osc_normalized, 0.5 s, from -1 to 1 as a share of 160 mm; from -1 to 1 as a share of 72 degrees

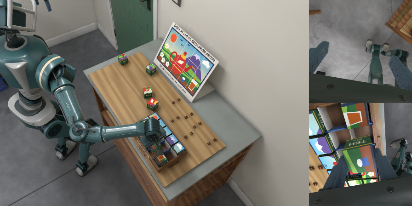R 110 -732 946, 14 7 -99, -94 33 -11, 47. L 413 358 1104, 0 0 -100, 0 -100 0, 110. Base. Camera -322 -1051 2011, 48 35 -81, 59 -81 0

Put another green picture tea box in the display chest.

[-0.024, -0.021, -0.006, 0.008, 0.001, -0.011, 0.22, 0.000, 0.000, 0.000, 0.000, 0.000, 0.000, -1.00, 0.000, 0.000, 0.000]
